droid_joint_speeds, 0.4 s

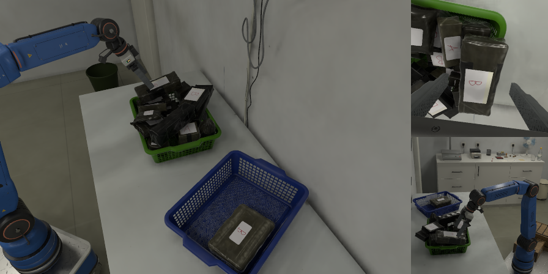R joints 22 6 85 -12 63 26, 918 -383 205, 34 -33 -88, 71 71 1, 116. Camera -31 -1056 886, 68 28 -67, 38 -93 -1

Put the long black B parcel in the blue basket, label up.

[0.04, 0.10, 0.10, -0.02, -0.19, 0.01, 0.09]
